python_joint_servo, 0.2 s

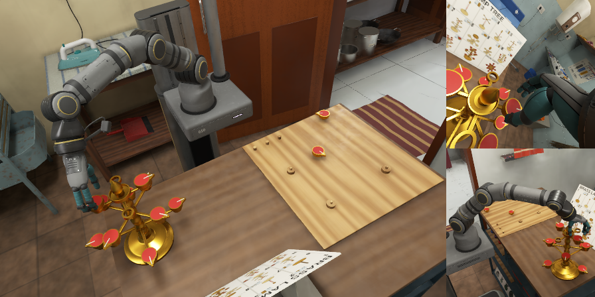R joints 50 39 -4 54 25 57 -41, 476 -417 287, 0 -1 -100, 95 -32 0, 49, tips 12 8 105, 18 70 105, 3 70 106. Torso joints 592. Base. Camera 1012 -267 830, -66 24 -71, 44 89 -12
arm.servo_j([0.864, 0.677, -0.065, 0.941, 0.439, 0.997, -0.718])
arm.gripper.move(0.049)
arm.move_thumb(0.012, 0.008, 0.105)
arm.move_index(0.018, 0.070, 0.105)
arm.move_middle(0.003, 0.070, 0.106)
torso.move(0.592)
base.move(0.000, 0.000, 0.000)

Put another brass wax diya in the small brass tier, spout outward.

arm.servo_j([0.792, 0.589, -0.087, 0.908, 0.391, 1.091, -0.606])
arm.move_thumb(0.012, 0.009, 0.105)
arm.move_index(0.017, 0.070, 0.105)
arm.move_middle(0.003, 0.071, 0.106)
